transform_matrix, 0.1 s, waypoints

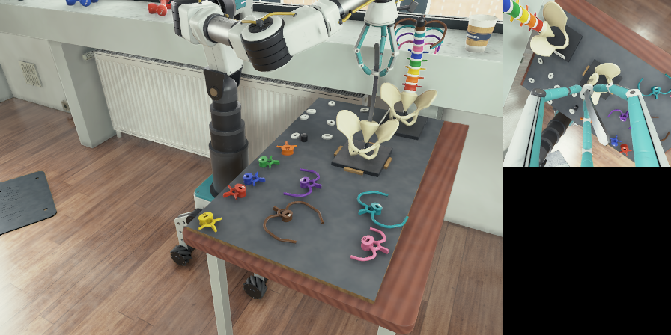R 564 -39 1037, 0 19 -98, 3 -98 -19, 26, tips 0 -19 200, 18 11 200, -16 9 200. Base. Camera 817 -1170 1451, -43 71 -55, 87 50 -4
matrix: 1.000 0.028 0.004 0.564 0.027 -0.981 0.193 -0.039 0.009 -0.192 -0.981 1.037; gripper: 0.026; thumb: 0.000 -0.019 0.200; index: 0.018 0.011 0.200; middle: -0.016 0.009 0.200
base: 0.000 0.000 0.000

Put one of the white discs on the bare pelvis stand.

matrix: 1.000 0.029 0.009 0.565 0.028 -0.996 0.085 -0.032 0.011 -0.085 -0.996 1.006; gripper: 0.012; thumb: 0.000 -0.015 0.198; index: 0.012 0.006 0.198; middle: -0.013 0.007 0.199
